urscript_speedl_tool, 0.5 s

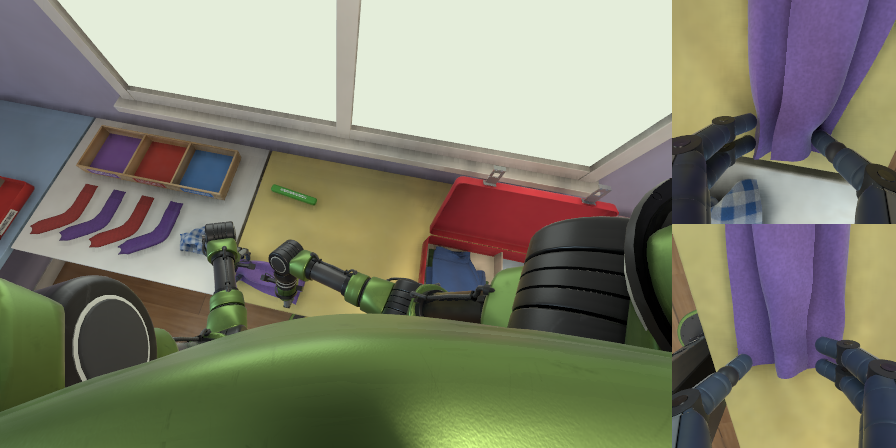R -141 962 143, 2 99 10, 21 -11 97, 59, tips 0 -39 146, 12 37 147, -12 37 146. L -330 978 216, 3 99 13, -21 14 -97, 51, tips 0 34 145, 12 -33 146, -12 -34 146. Base. Head -6 69. Camera 1001, 0 93 36, 100 0 0

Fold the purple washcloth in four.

speedl(in_tool([0.000, 0.000, 0.000, 0.00, 0.00, 0.00]), a=5) # right
rq_move(136) # right
set_thumb([0.000, 0.000, 0.000]) # right
set_index([0.000, 0.000, 0.000]) # right
set_middle([0.000, 0.000, 0.000]) # right
speedl(in_tool([-0.001, 0.012, -0.006, 0.12, 0.00, 0.00]), a=5) # left
rq_move(139) # left
set_thumb([0.000, 0.005, 0.002]) # left
set_index([0.000, -0.001, 0.002]) # left
set_middle([0.000, -0.001, 0.002]) # left
set_base([0.000, 0.000, 0.000])
set_head([0.00, 0.00])
